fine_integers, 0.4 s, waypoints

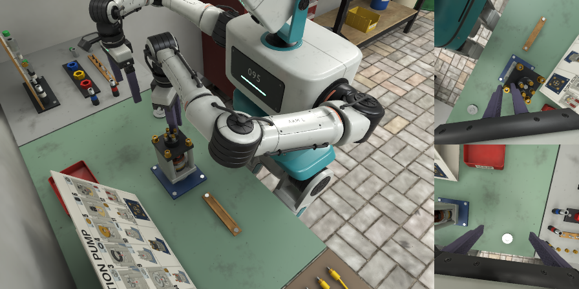R 378 -361 192, 0 0 -100, 4 -100 0, 128. L 332 -121 185, 0 0 -100, 75 66 0, 23. Base. Camera 574 458 815, -36 -54 -76, -82 57 -1
37797,-36123,19211,-31365,-569,7,12800,33168,-12085,18487,-12987,-28592,14,2305,0,0,0

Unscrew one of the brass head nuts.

37802,-36126,19213,-31365,-567,6,12800,33185,-12079,18496,-12961,-28604,16,5,-10,-1,1
